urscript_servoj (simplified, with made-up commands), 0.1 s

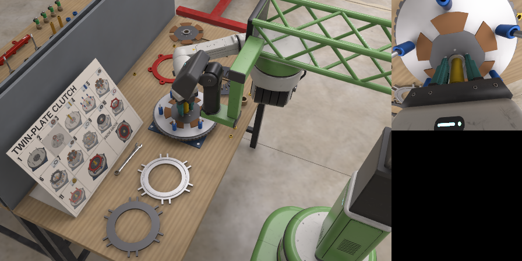R joints 79 73 -105 111 -112 83 65, 679 -123 64, 0 0 -100, -48 -88 0, 40. Torso joints 500. Base. Camera 205 811 1250, 26 -56 -79, -91 -42 0
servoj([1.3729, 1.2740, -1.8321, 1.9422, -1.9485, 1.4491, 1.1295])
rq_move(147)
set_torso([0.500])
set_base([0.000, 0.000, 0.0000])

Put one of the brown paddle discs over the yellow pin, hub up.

servoj([1.3753, 1.2755, -1.8324, 1.9443, -1.9475, 1.4490, 1.1290])
rq_move(107)
